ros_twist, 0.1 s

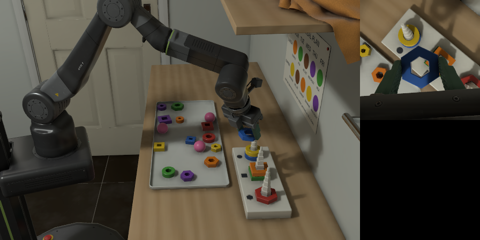R 648 -311 980, 40 22 -89, 47 -88 0, 54. Base. Camera 154 -1232 1619, 25 83 -50, 95 -30 -3

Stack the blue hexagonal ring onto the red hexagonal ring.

twist: {linear: {x: -0.005, y: -0.231, z: 0.015}, angular: {x: 0.02, y: 0.01, z: -0.46}}
gripper: {position: 0.041}
cmd_vel: {linear: {x: 0.000, y: 0.000}, angular: {z: 0.00}}
